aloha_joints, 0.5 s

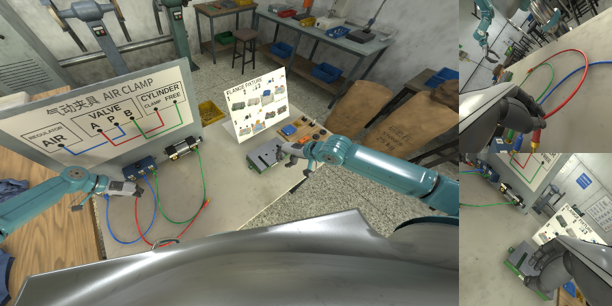R joints 4 63 -31 117 42 -44 19, 377 -297 163, 0 0 -100, 91 42 0, 20, tips 15 29 124, 24 64 125, 6 65 125. L joints 37 54 -66 68 115 -56 -116, 389 338 68, 18 -3 -98, 17 99 0, 0, tips 16 -37 126, 25 -53 126, 8 -51 127. Torso joints 490. Base. Camera 93 -13 716, 55 -10 -83, -18 -98 0
[0.641, 0.945, -1.149, 1.182, 2.009, -0.973, -2.032, 0.00, 0.016, -0.037, 0.126, 0.025, -0.053, 0.126, 0.008, -0.051, 0.127, 0.065, 1.107, -0.535, 2.037, 0.728, -0.767, 0.331, 0.21, 0.015, 0.029, 0.124, 0.024, 0.064, 0.125, 0.006, 0.065, 0.125, 0.490, 0.000, 0.000, 0.000]

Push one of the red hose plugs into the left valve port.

[0.687, 0.915, -1.135, 1.103, 2.009, -1.035, -2.050, 0.01, 0.016, -0.056, 0.119, 0.022, -0.045, 0.123, 0.006, -0.042, 0.122, 0.064, 1.107, -0.535, 2.038, 0.727, -0.767, 0.332, 0.21, 0.015, 0.029, 0.124, 0.024, 0.064, 0.125, 0.006, 0.065, 0.125, 0.490, 0.000, 0.000, 0.000]
